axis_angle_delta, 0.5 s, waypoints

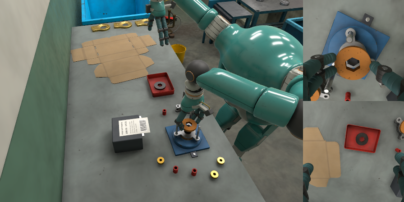R 400 -258 272, 0 0 -100, 0 100 0, 126, tips 0 -75 146, 12 74 147, -12 74 147. L 444 115 96, 1 1 -100, 98 19 1, 52, tips 0 35 145, 12 -35 146, -12 -34 146. Base. Camera 778 530 715, -29 -66 -70, -91 42 -1

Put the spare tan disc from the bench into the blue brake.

right position: 0.0 0.0 0.0
left position: 0.0 0.0 -3.0; rotation: -0.77 -0.63 -0.05 0.1; gripper: 3.7; thumb: 0.0 -0.9 -0.1; index: 0.0 0.7 -0.1; middle: 0.0 0.6 -0.1
base: 0.0 0.0 0.0
